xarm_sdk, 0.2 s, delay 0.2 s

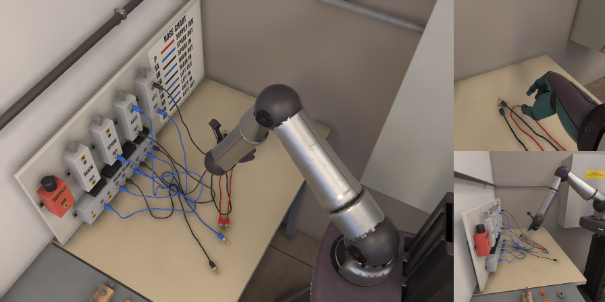R 460 -374 95, 38 -53 -76, -81 -59 0, 13, tips 15 27 124, 15 66 126, 6 43 74, -10 40 66, -22 39 59. Base. Camera 245 507 1280, 16 -57 -80, -96 -27 0
arm.set_servo_cartesian([459.9, -374.1, 95.1, 180.0, -40.7, -53.8])
arm.set_gripper_position(111)
arm.move_thumb(15.2, 27.4, 124.4)
arm.move_index(15.5, 66.5, 125.8)
arm.move_middle(6.3, 43.3, 73.9)
arm.move_ring(-9.7, 39.9, 66.2)
arm.move_little(-21.6, 39.5, 59.5)
base.move(0.0, 0.0, 0.0)

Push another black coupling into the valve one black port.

arm.set_servo_cartesian([510.2, -447.0, 51.7, 180.1, -38.3, -65.7])
arm.set_gripper_position(109)
arm.move_thumb(15.8, 27.8, 124.2)
arm.move_index(15.4, 66.2, 125.8)
arm.move_middle(6.3, 43.4, 74.1)
arm.move_ring(-9.7, 39.9, 66.4)
arm.move_little(-21.5, 39.5, 59.5)
base.move(0.1, -0.1, 0.0)
